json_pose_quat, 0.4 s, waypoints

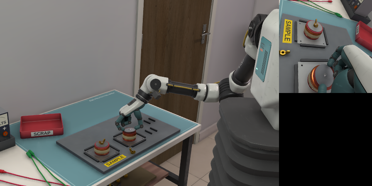R 445 -329 52, -5 15 -99, 94 34 1, 26, tips 16 19 107, 17 75 108, 6 45 65, -10 42 57, -22 42 52. Base. Camera 370 887 719, 3 -93 -38, -100 -6 5
{"arm": {"position": [0.445, -0.329, 0.052], "rotation": [0.063, -0.573, -0.816, -0.048], "gripper": 0.026, "thumb": [0.016, 0.019, 0.107], "index": [0.017, 0.075, 0.108], "middle": [0.006, 0.045, 0.065], "ring": [-0.010, 0.042, 0.057], "little": [-0.022, 0.042, 0.052]}, "base": [0.000, 0.000, 0.000]}

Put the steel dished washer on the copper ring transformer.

{"arm": {"position": [0.446, -0.329, 0.049], "rotation": [0.065, -0.573, -0.816, -0.048], "gripper": 0.031, "thumb": [0.015, 0.015, 0.109], "index": [0.016, 0.079, 0.109], "middle": [0.006, 0.045, 0.064], "little": [-0.021, 0.041, 0.052]}}
